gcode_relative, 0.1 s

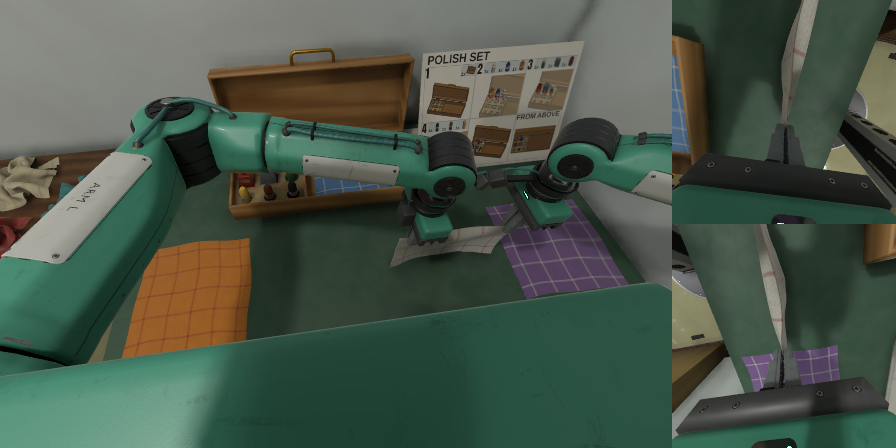R 381 -407 909, 0 0 -100, 100 0 0, 3. L 381 -204 907, 0 1 -100, -100 -1 0, 3. Base. Head -8 58. Camera 122 -13 1415, 52 -7 -85, -14 -99 0

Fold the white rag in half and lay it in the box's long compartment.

T1 G91 G1 X0.5 Y0.1 Z3.5 A0.0 B0.0 C0.0 S5.5
T2 G91 G1 X0.0 Y0.0 Z3.2 A0.0 B0.0 C0.0 S5.8
